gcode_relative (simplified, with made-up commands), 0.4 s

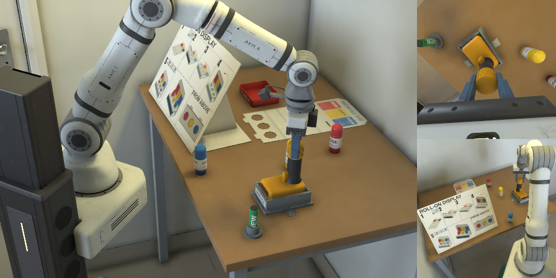R 257 -502 153, 0 0 -100, 96 27 0, 38. Base. Camera -998 -931 1024, 74 40 -54, 47 -88 -1

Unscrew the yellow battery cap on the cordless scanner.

G91 G1 X-0.7 Y-0.6 Z0.3 A0.4 B-0.5 C47.0 S0.0
